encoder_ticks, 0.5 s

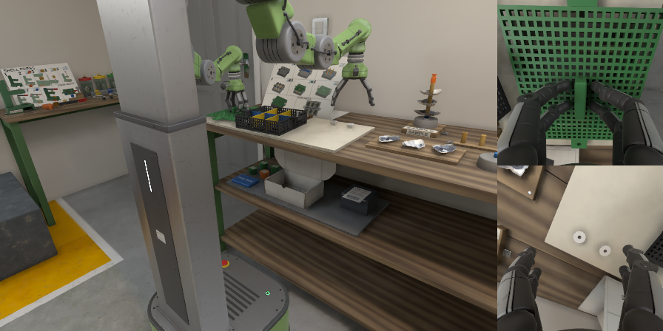R joints -2 29 37 40 131 134 12, 635 -177 914, 0 0 -100, -50 87 0, 126, tips 19 -75 147, 18 73 147, -18 73 147, -18 -74 147. L joints 22 5 46 53 48 -131 -65, 521 371 842, 0 0 -100, 1 100 0, 30, tips 18 23 146, 18 -23 146, -18 -23 146, -18 23 147. Torso joints 718. Base. Camera -502 -716 1180, 65 65 -40, 69 -72 -6
2025,2378,2464,2503,3535,3569,2190,126,19,-75,147,18,73,147,-18,73,147,-18,-74,147,2294,2102,2570,2654,2592,559,1314,30,18,23,146,18,-23,146,-18,-23,146,-18,23,147,718,0,0,2048

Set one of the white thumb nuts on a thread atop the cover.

2025,2378,2464,2503,3535,3569,2190,102,19,-58,147,18,57,147,-18,57,147,-18,-56,147,2293,2102,2571,2652,2592,558,1321,18,18,17,146,18,-16,146,-18,-17,146,-18,14,146,718,0,0,2048
